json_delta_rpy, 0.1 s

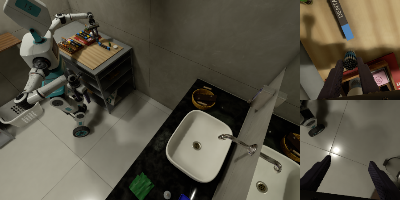R 278 -470 1033, 0 0 -100, 74 -67 0, 87. L 483 580 914, 0 1 -100, -94 -34 0, 31. Base. Camera 516 -1318 2007, 20 56 -80, 94 -33 1

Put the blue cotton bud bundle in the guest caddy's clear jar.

{"left": {"position": {"x": -1.0, "y": 0.4, "z": 21.5}, "grip": 0.23}}
